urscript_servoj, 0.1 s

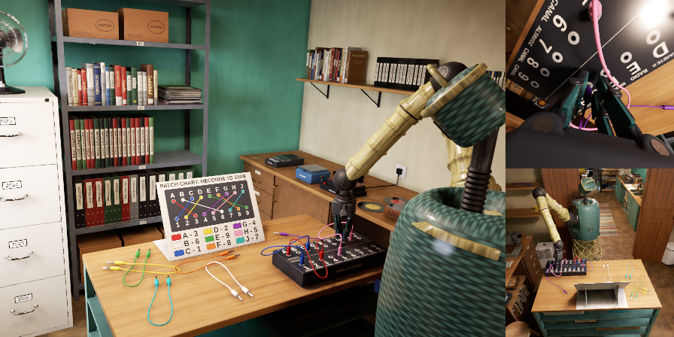R joints 155 31 -8 123 -64 -38 110, 582 -470 925, 4 -18 -98, 97 23 -1, 18. Torso joints 598. Camera -149 907 1575, 64 -72 -26, -74 -67 5
servoj([2.7125, 0.5483, -0.1385, 2.1414, -1.1119, -0.6551, 1.9112])
rq_move(215)
set_torso([0.598])

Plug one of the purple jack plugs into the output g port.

servoj([2.7115, 0.5476, -0.1379, 2.1419, -1.1119, -0.6539, 1.9122])
rq_move(255)
